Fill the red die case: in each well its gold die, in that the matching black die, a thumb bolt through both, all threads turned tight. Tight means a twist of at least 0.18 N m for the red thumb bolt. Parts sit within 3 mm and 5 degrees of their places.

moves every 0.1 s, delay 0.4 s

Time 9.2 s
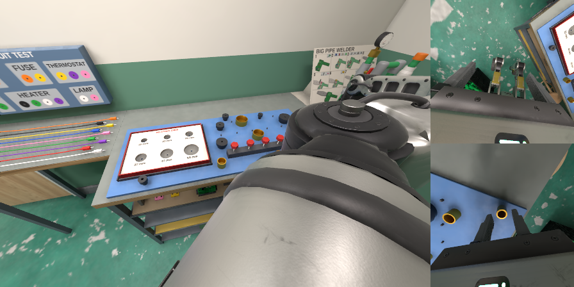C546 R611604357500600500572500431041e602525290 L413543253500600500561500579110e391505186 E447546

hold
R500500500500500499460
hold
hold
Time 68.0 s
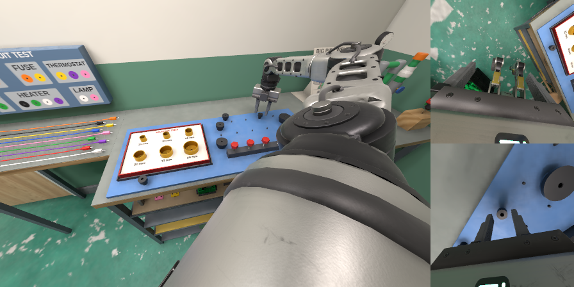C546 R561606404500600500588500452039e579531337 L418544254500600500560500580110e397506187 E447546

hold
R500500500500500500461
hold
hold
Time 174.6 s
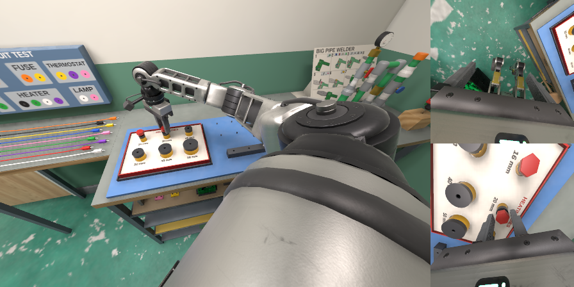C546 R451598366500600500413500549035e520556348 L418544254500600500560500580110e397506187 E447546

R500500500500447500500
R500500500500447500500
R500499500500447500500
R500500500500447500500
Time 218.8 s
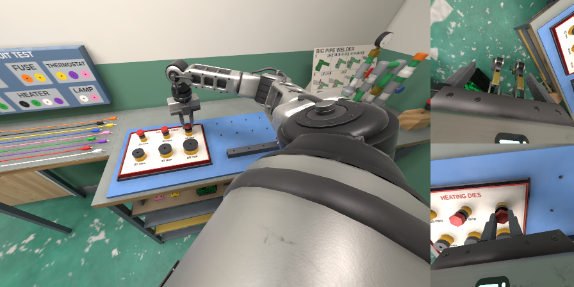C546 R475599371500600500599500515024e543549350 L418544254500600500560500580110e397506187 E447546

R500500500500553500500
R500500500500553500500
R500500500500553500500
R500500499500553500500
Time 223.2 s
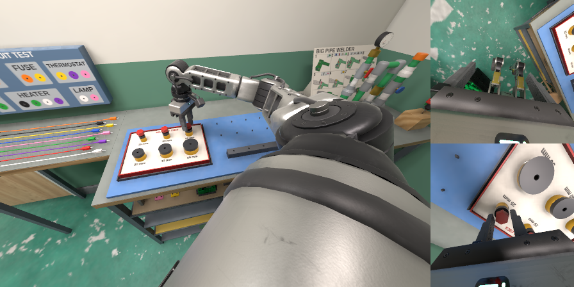C546 R475599371500600500477500403035e543552349 L418544254500600500560500580110e397506187 E447546

R500500500500447500500
R500499500500447500500
R500500500499447500500
R500500500499447500500
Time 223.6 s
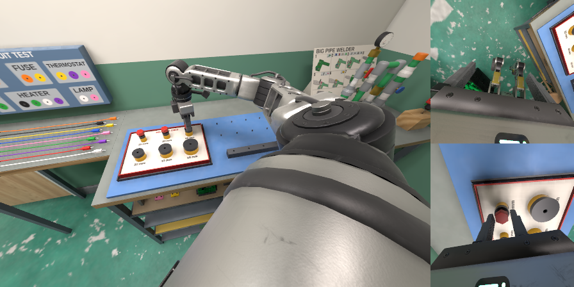C546 R475599371500600500545500411035e543551350 L418544254500600500560500580110e397506187 E447546

R500500500500446500500
R500500500500446500500
R500500500500447500500
R500500500500447500500
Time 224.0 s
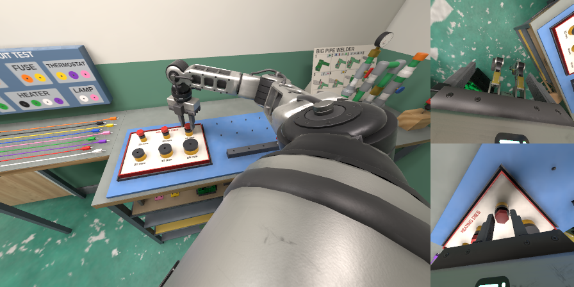C546 R475599371500600500596500470035e543550350 L418544254500600500560500580110e397506187 E447546

R500500500500459500500
R500500500500480500500
hold
hold
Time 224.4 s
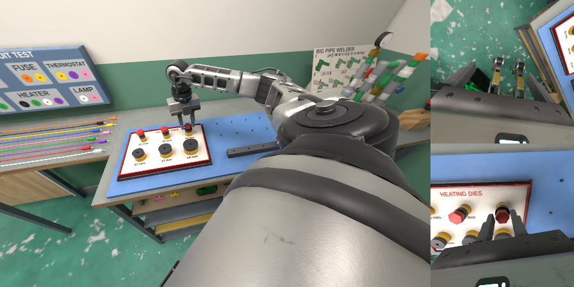C546 R475599371500600500582500557035e544549350 L418544254500600500560500580110e397506187 E447546

R500500500500501500465
hold
hold
hold
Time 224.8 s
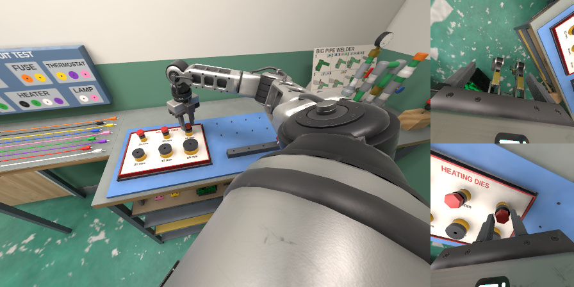C546 R475599371500600500570500571035e544548350 L418544254500600500560500580110e397506187 E447546

R500500500500503500500
R500500500500522500500
R500500500500543500500
R500500500500552500500
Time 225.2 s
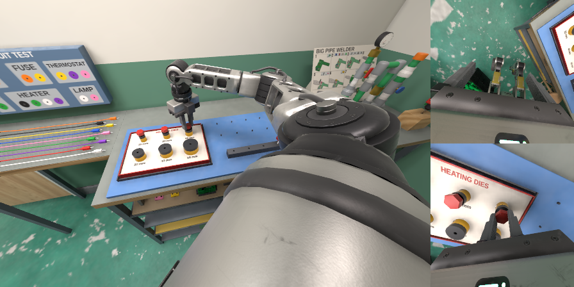C546 R475599371500600500571500570024e544548350 L418544254500600500560500580110e397506187 E447546

R500500500500553500500
R500500500500553500500
R500500500500553500500
R500500500500553500500
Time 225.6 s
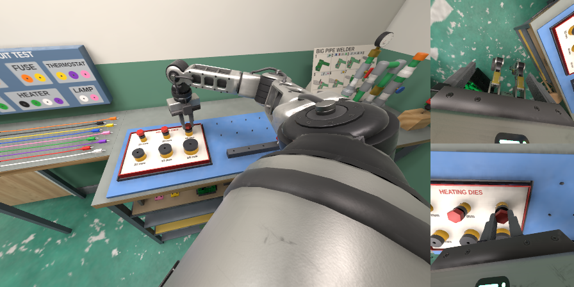C546 R475599371500600500594500534024e543549350 L418544254500600500560500580110e397506187 E447546

R500500500500554500500
R500500500500554500500
R500500500500553500500
R500500500500553500500
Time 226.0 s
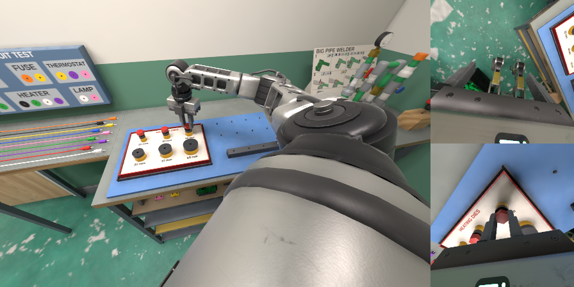C546 R475599371500600500585500448024e543550350 L418544254500600500560500580110e397506187 E447546

R501500500500553500500
R501500499500553500500
R501500499500554500500
R500500499500554500500
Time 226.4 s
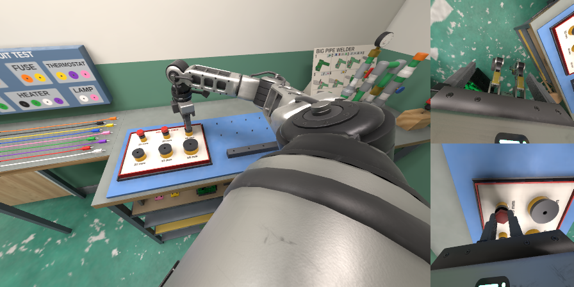C546 R474599371500600500521500402024e543552350 L418544254500600500560500580110e397506187 E447546

R500500499500553500500
R500500499500553500500
R500500499500553500500
R500500499500553500500
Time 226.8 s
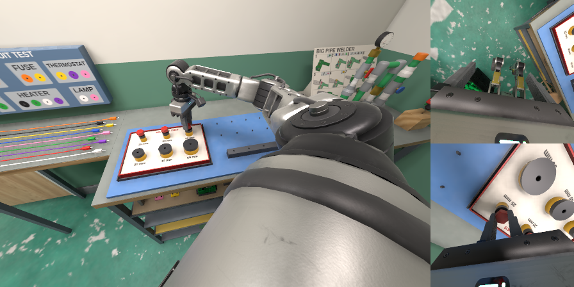C546 R475599371500600500444500417024e543553349 L418544254500600500560500580110e397506187 E447546

R500500499500553500500
R500500499500553500500
R500500499500554500500
R500500499500554500500
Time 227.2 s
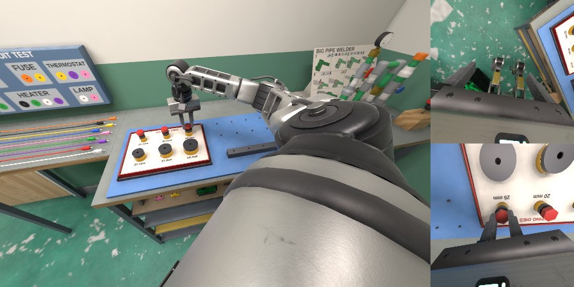C546 R475599371500600500401500483024e543555349 L418544254500600500560500580110e397506187 E447546

R500500499500553500500
R500500499500553500500
R500500499500550500500
R500500499500531500500
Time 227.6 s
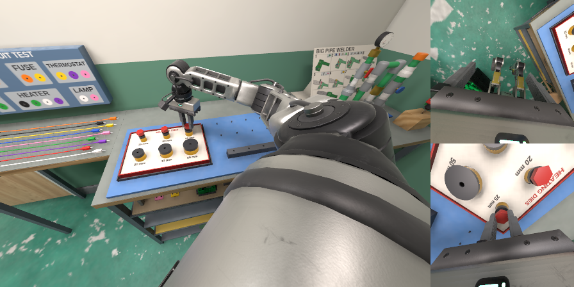C546 R475599371500600500420500560024e542556348 L418544254500600500560500580110e397506187 E447546

hold
hold
R499500499500500500500
hold
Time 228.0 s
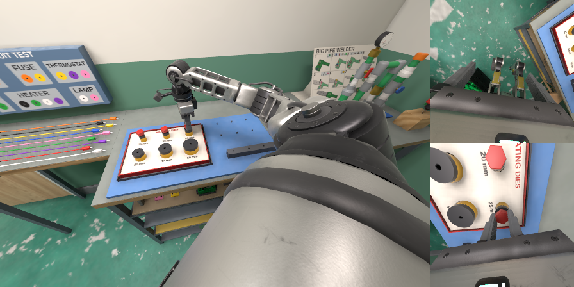C546 R475599371500600500474500597024e542558348 L418544254500600500560500580110e397506187 E447546

hold
R500500499500499500511
hold
hold
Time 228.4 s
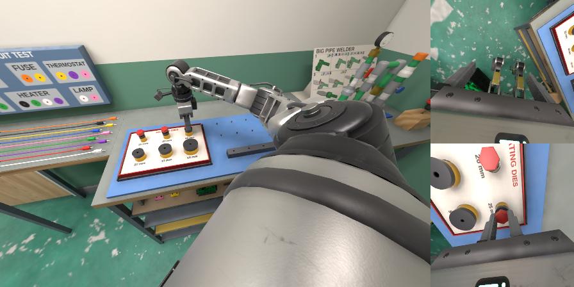C546 R475599371500600500476500597024e541558348 L418544254500600500560500580110e397506187 E447546

hold
R500500501500496500500
R500500500500478500500
R500500500500458500500
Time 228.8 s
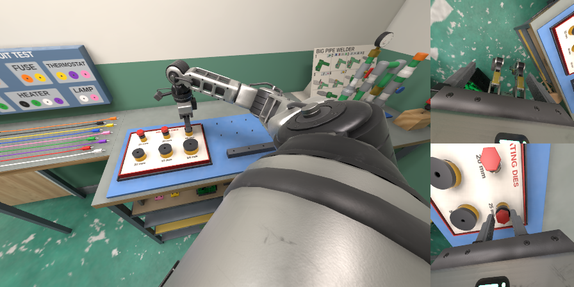C546 R475599371500600500475500597035e541558348 L418544254500600500560500580110e397506187 E447546

R500499500500449500500
R500500500500447500500
R499500500500446500500
R499500500500447500500
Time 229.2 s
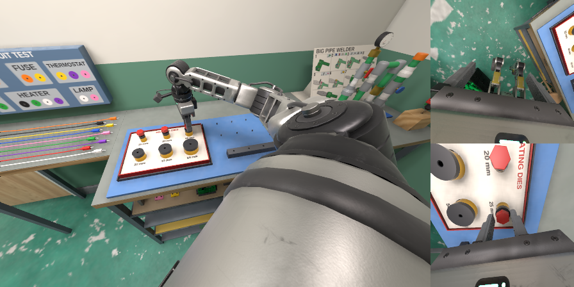C546 R475599371500600500445500584035e542557348 L418544254500600500560500580110e397506187 E447546

R500500500500447500500
R501500500500447500500
R500500500500447500500
R500500500500447500500
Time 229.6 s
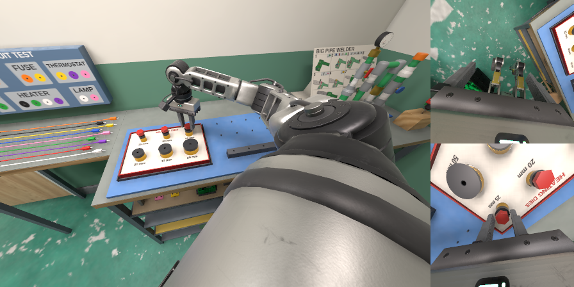C546 R474599371500600500402500519035e542555349 L418544254500600500560500580110e397506187 E447546

R500500500500447500500
R500499500500446500500
R500500500500446500500
R500500500500447500500
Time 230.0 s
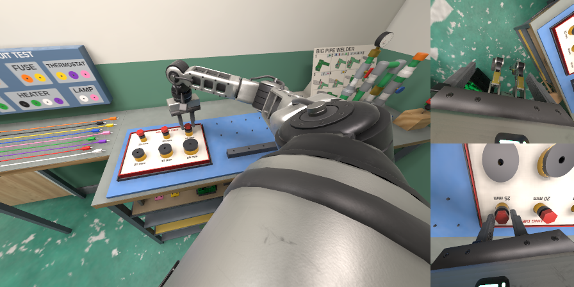C546 R474599371500600500413500451035e543554349 L418544254500600500560500580110e397506187 E447546

R500500500500447500500
R500500500500447500500
R500500500500447500500
R500500500500447500500
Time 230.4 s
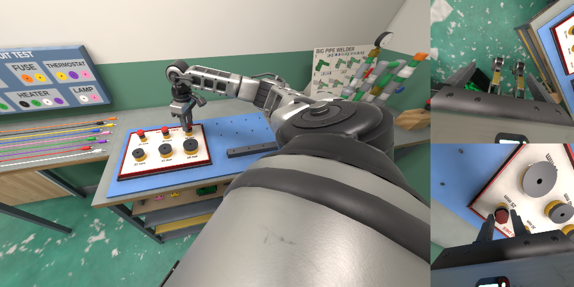C546 R475599371500600500486500401035e543552349 L418544254500600500560500580110e397506187 E447546

R500500501500447500500
R500500500500447500500
R500500500500447500500
R500500500500446500500
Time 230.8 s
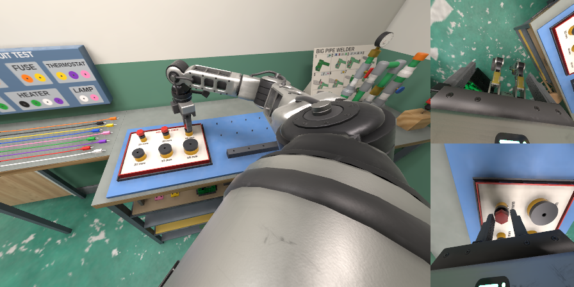C546 R475599371500600500561500421035e543551350 L418544254500600500560500580110e397506187 E447546

R500500500500446499500
R500500500500447499500
R500500500500447500500
R500500500500451500500
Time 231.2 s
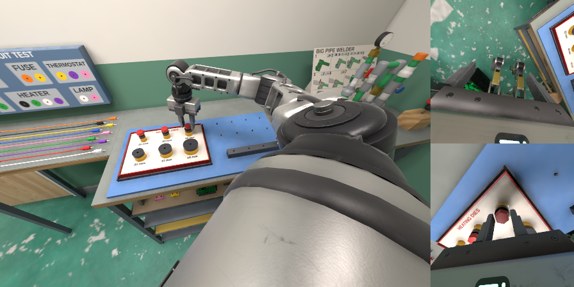C546 R475599371500600500599500490035e544549350 L418544254500600500560500580110e397506187 E447546

R500500500500469500500
hold
hold
R500500500500500500500
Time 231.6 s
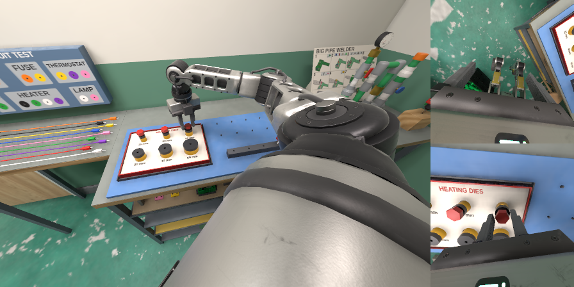C546 R475599371500600500578500563035e544548350 L418544254500600500560500580110e397506187 E447546

hold
R500500500500500500465
hold
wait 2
R500500500500504500500
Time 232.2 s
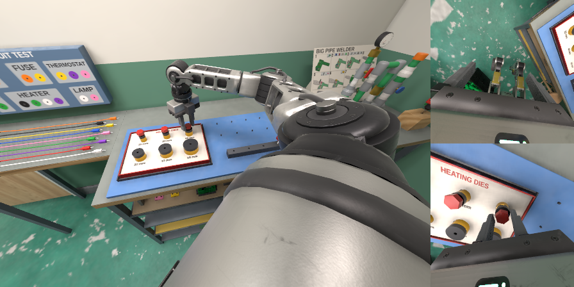C546 R475599371500600500571500570035e544548350 L418544254500600500560500580110e397506187 E447546

R500500500500523500500
R500500500500544500500
R500500500500553500500
R500500500500554500500
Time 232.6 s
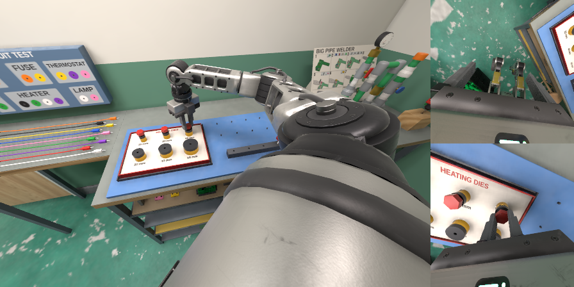C546 R475599371500600500572500570024e544548350 L418544254500600500560500580110e397506187 E447546

R500500500500555500500
R500500500500555500500
R500500500500555500500
R500500500500555500500
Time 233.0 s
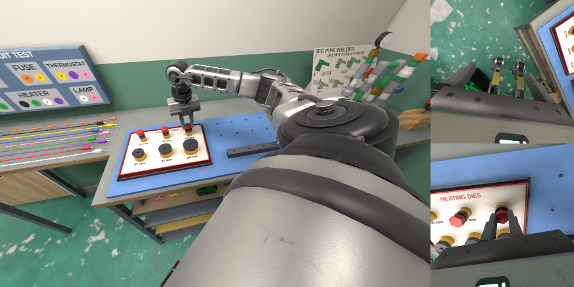C546 R475599371500600500599500513024e543549350 L418544254500600500560500580110e397506187 E447546

R500500500500555500500
R500500500500555500500
R500500500500555500500
R501500499500555500500
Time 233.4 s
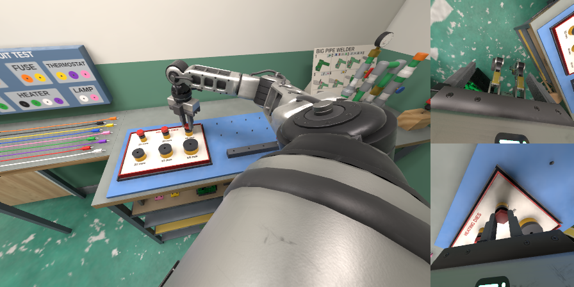C546 R475599371500600500576500435024e543551350 L418544254500600500560500580110e397506187 E447546

R501500499500555500500
R500500499500555500500
R500500499500555500500
R500500499500554500500
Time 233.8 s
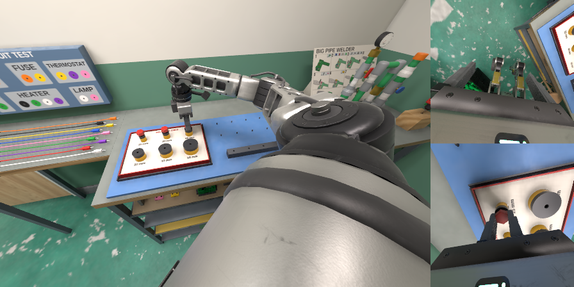C546 R474599371500600500504500400024e543552349 L418544254500600500560500580110e397506187 E447546

R500500499500554500500
R500500499500555500500
R500500499500555500500
R500500499500555500500
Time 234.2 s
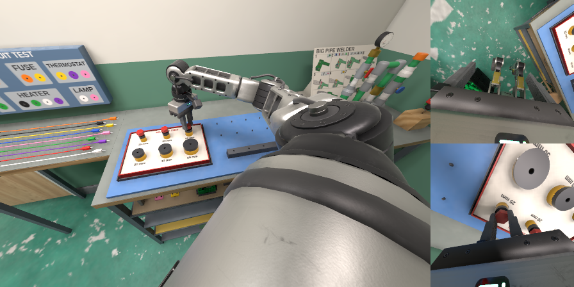C546 R475599371500600500429500430024e543554349 L418544254500600500560500580110e397506187 E447546

R500500499500555499500
R500500499500555499500
R500500499500555500500
R500500499500551500500
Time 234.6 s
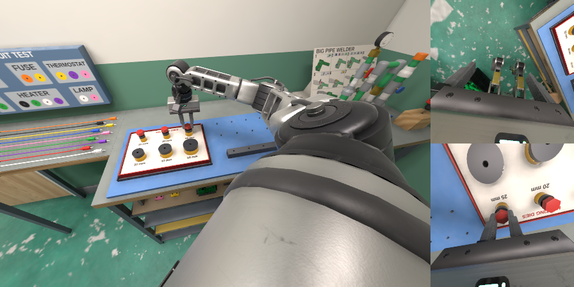C546 R475599371500600500400500505024e542555348 L418544254500600500560500580110e397506187 E447546

R500500499500532500500
R500500499500512500500
hold
hold
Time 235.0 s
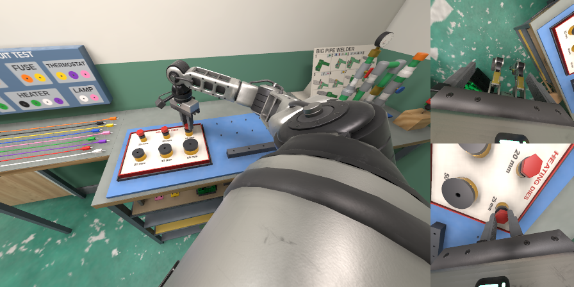C546 R475599371500600500435500576024e542557348 L418544254500600500560500580110e397506187 E447546

R500500499500501500517
hold
hold
hold
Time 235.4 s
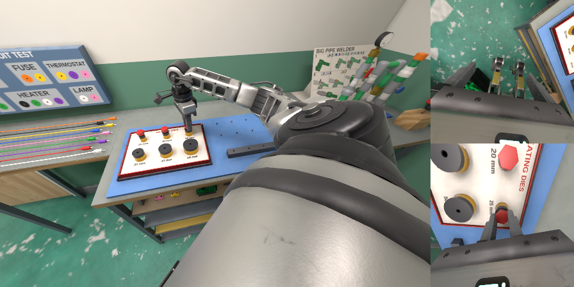C546 R475599371500600500450500587024e542558348 L418544254500600500560500580110e397506187 E447546

hold
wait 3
R500500500500497500500
R500499500500477500500
R500498501500456500500
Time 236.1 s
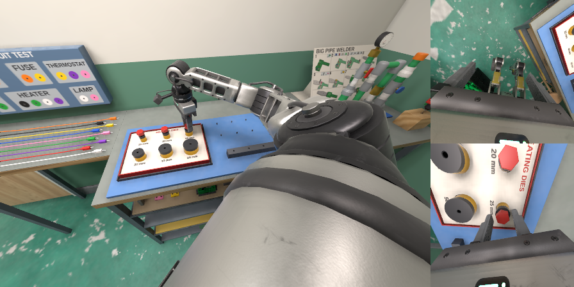C546 R475599371500600500451500587041e542558348 L418544254500600500560500580110e397506187 E447546

R500497501500447500500
R500498500500446500500
R499498500500445500500
R500498500500445500500
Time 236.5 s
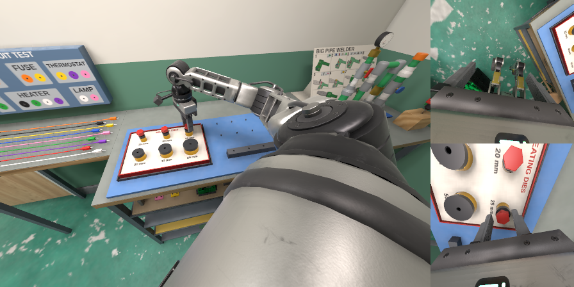C546 R475599371500600500432500573041e542556348 L418544254500600500560500580110e397506187 E447546

R500498500500445500500
R500498500500445500500
R500498500500445500500
R500496500500448500500
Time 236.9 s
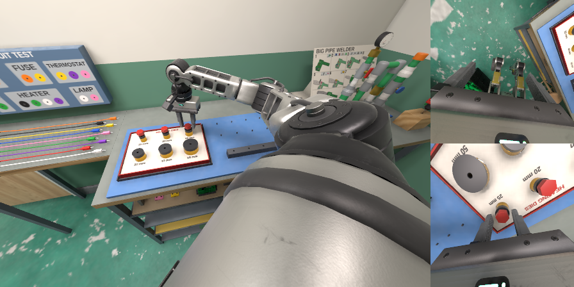C546 R474598371500600500400500499041e542554349 L418544254500600500560500580110e397506187 E447546

R502489499500464500500
R508483498500480500500
R521482496500485500500
R534486494500484500500
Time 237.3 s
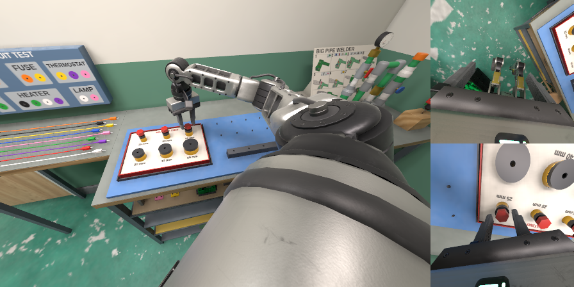C546 R475597371500600500433500426041e543552349 L418544254500600500560500580110e397506187 E447546

R543492493500484500500
R548497492500484500500
R550500491499484500500
R551501490499484500500
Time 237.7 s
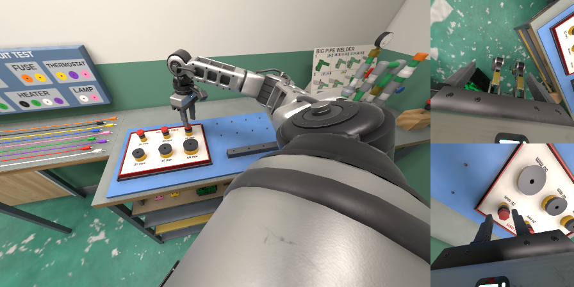C546 R481590370500600500462500408041e552547349 L418544254500600500560500580110e397506187 E447546

R550502491500483500500
R550502491500483500500
R551502491499484499500
R551501491500484499500e527463465
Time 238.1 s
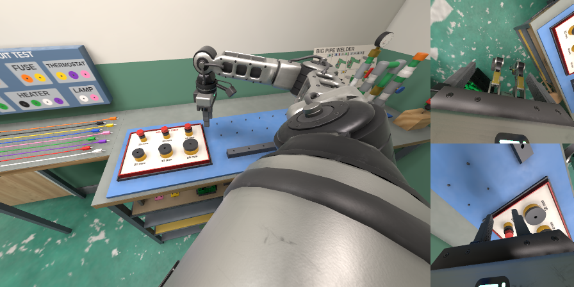C546 R502589366500600500486500401041e573534341 L418544254500600500560500580110e397506187 E447546

R550501491500484500500
R550501491500483500500
R551502491499483500500
R550502491499483500500
